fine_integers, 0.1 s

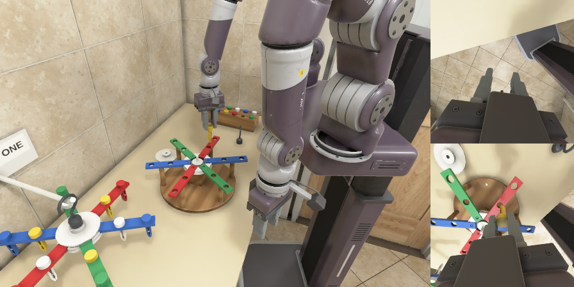R 361 -141 1003, -1 -1 -100, -91 -42 1, 23. L 221 283 986, -1 -1 -100, -71 -70 1, 38. Base. Camera 337 657 1465, 0 -83 -56, -100 -1 1
36102,-14078,100297,26354,-16818,-35,2293,22146,28261,98560,28914,-12090,-79,3781,0,0,0

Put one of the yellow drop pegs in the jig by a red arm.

36526,-13217,99715,26243,-17105,-70,9,22136,28239,98564,28917,-12093,-71,3781,-4,-8,1
